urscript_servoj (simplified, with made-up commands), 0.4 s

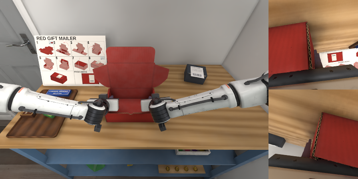R joints 86 22 -120 102 22 -71 105, 590 -103 879, 78 -6 -62, -2 99 -12, 18. L joints 86 30 -122 107 15 -66 111, 590 133 882, 80 0 -59, 0 100 0, 9. Torso joints 397. Base. Head 0 44. Camera 151 0 1370, 72 0 -69, 0 -100 0
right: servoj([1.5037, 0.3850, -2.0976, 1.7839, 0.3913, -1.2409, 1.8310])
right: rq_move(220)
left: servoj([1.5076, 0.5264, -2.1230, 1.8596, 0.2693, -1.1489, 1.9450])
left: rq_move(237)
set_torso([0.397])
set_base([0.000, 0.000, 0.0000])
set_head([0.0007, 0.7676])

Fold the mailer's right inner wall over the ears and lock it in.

right: servoj([1.4875, 0.3700, -2.1082, 1.7780, 0.3406, -1.2862, 1.8552])
right: rq_move(226)
left: servoj([1.4972, 0.5260, -2.1275, 1.8521, 0.2446, -1.1432, 1.9546])
left: rq_move(255)
